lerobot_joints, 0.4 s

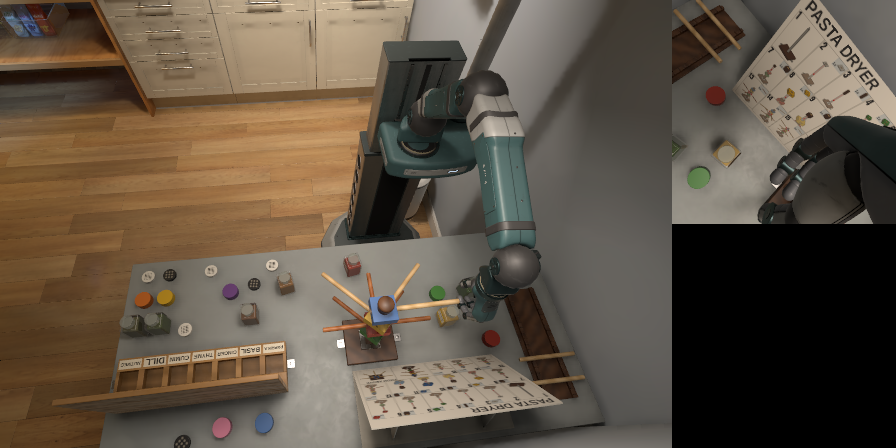R joints 4 34 74 73 -9, 593 3 317, -60 -7 -79, 79 4 -61, 17, tips 15 30 124, 21 64 125, 2 59 123. Torso joints 696. Base. Camera 843 -358 1115, -50 9 -86, 12 99 3
{"j1.pos": 4.5, "j2.pos": 34.0, "j3.pos": 73.6, "j4.pos": 72.6, "j5.pos": -8.7, "grip.pos": 18, "thumb_x.pos": 15.1, "thumb_y.pos": 29.7, "thumb_z.pos": 124.0, "index_x.pos": 21.2, "index_y.pos": 64.2, "index_z.pos": 125.1, "middle_x.pos": 2.4, "middle_y.pos": 59.4, "middle_z.pos": 123.2, "t1.pos": 695.7, "forward.pos": 0.0, "left.pos": 0.0, "turn_left.pos": 0.0}

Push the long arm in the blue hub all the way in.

{"j1.pos": 1.8, "j2.pos": 33.4, "j3.pos": 74.1, "j4.pos": 72.2, "j5.pos": -5.0, "grip.pos": 23, "thumb_x.pos": 15.4, "thumb_y.pos": 29.9, "thumb_z.pos": 124.0, "index_x.pos": 21.2, "index_y.pos": 63.7, "index_z.pos": 125.0, "middle_x.pos": -2.8, "middle_y.pos": 69.7, "middle_z.pos": 126.8, "t1.pos": 695.6, "forward.pos": 0.0, "left.pos": 0.0, "turn_left.pos": 0.0}
